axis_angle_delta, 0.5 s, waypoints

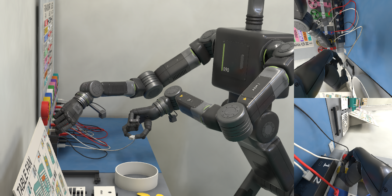R 722 -181 97, 73 -22 -65, 29 96 -1, 0, tips 19 38 105, 19 54 107, 7 45 64, -10 42 57, -22 41 51. L 487 -11 105, 59 49 -65, -64 77 0, 5, tips 18 -34 106, 18 -62 108, 7 -46 62, -10 -44 56, -22 -43 50. Base. Camera 1144 1288 601, -47 -85 -23, -88 46 6

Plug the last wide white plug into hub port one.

right position: -0.7 -0.1 0.5; rotation: 0.02 -0.67 -0.74 0.3; gripper: 1.5; thumb: -0.3 -1.2 0.2; index: -0.2 1.5 0.1; middle: -0.1 -0.1 1.0; ring: 0.0 -0.1 0.7; little: 0.0 -0.1 0.6
left position: 0.2 -0.1 -0.1; rotation: 0.57 0.82 0.00 0.1; gripper: 0.0; thumb: 0.1 -0.9 -0.5; index: 0.2 1.0 -0.6; middle: 0.0 0.0 0.0; ring: 0.0 0.0 0.0; little: 0.0 0.0 0.0
base: 0.0 0.0 0.0
